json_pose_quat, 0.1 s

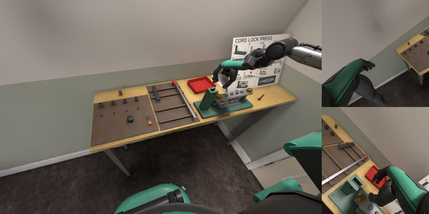R 464 -435 148, 1 -1 -100, 98 22 1, 34, tips 15 22 124, 23 71 126, 6 71 125, -10 40 65, -22 39 59. L 351 349 370, 0 0 -100, -100 0 0, 96, tips 15 12 123, 21 -106 124, 4 -106 125, -13 -107 122, -28 -104 102. Base. Head -18 42. Camera 144 -26 479, 60 -23 -77, -31 -95 5
{"right": {"position": [0.464, -0.435, 0.148], "rotation": [0.005, 0.624, 0.781, 0.001], "gripper": 0.034, "thumb": [0.015, 0.022, 0.124], "index": [0.023, 0.071, 0.126], "middle": [0.006, 0.071, 0.125], "ring": [-0.010, 0.040, 0.065], "little": [-0.022, 0.039, 0.059]}, "left": {"position": [0.351, 0.349, 0.370], "rotation": [0.001, 0.707, -0.707, 0.001], "gripper": 0.096, "thumb": [0.015, 0.012, 0.123], "index": [0.021, -0.106, 0.124], "middle": [0.004, -0.106, 0.125], "ring": [-0.013, -0.107, 0.122], "little": [-0.028, -0.104, 0.102]}, "base": [0.000, 0.000, 0.000], "head": [-0.315, 0.734]}

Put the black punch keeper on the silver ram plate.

{"right": {"position": [0.483, -0.400, 0.162], "rotation": [0.005, 0.557, 0.830, 0.001], "index": [0.024, 0.071, 0.126], "little": [-0.021, 0.040, 0.058]}}
